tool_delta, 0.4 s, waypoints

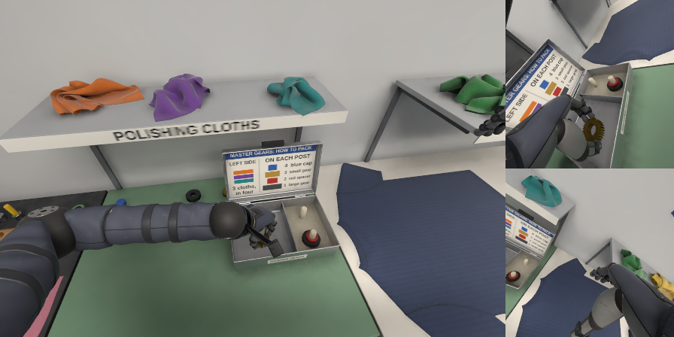R 435 231 295, 0 100 0, 0 0 100, 96, tips 15 -12 123, 21 106 124, 4 106 125, -13 107 122, -28 104 102. L 25 557 317, 0 100 -1, -59 0 -81, 40, tips 14 -19 124, 23 -73 125, 6 -74 125, -10 -43 56, -22 -42 51. Head 0 43. Camera 679, 0 68 73, 100 0 0

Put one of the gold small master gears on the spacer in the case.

R500500500500500500500 L586383509501499500486t501483497i499509498m500508497r500501500l501500500
